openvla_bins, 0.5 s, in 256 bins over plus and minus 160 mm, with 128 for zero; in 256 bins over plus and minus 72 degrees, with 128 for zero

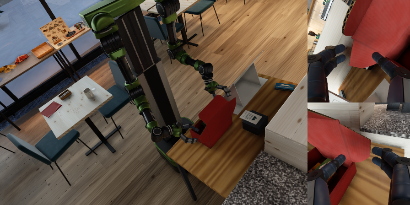R 253 196 1332, 96 24 -17, -29 73 -62, 55, tips 0 -36 146, 12 35 147, -12 36 146. L 459 -25 1412, 60 67 -45, -29 70 65, 55, tips 0 37 145, 12 -36 146, -12 -35 146. Base. Camera 2102, -30 -68 -66

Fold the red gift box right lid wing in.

155 127 117 130 131 131 111 128 128 128 128 128 128 128 128 128 146 150 126 128 127 128 111 128 128 128 128 128 128 128 128 128 128 128 128
